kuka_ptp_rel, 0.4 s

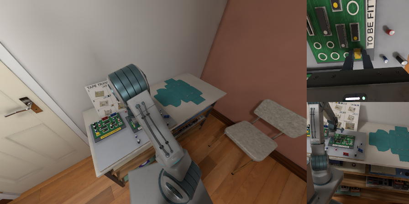R joints -35 34 -20 118 23 31 70, 480 140 50, 0 1 -100, -95 -31 -1, 21. Torso joints 511. Base. Camera 3 128 727, 70 -20 -69, -27 -96 0

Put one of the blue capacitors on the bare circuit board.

PTP_REL {A1 -1.49, A2 -2.04, A3 -1.34, A4 0.69, A5 -0.82, A6 1.42, A7 1.70}
